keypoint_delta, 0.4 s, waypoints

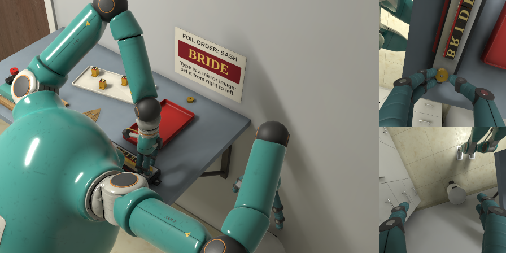R 201 987 772, 0 100 0, -61 0 79, 126, tips 0 -75 146, 12 74 147, -12 74 147. L -92 1153 1043, -1 100 0, 38 1 92, 22, tips 0 20 145, 12 -19 146, -12 -19 147. Base. Camera 1207, 2 68 73, 100 -3 0

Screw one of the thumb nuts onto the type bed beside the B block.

R500500500 L500504501476499491525499505t500496500i500505500m500505500 B500500500
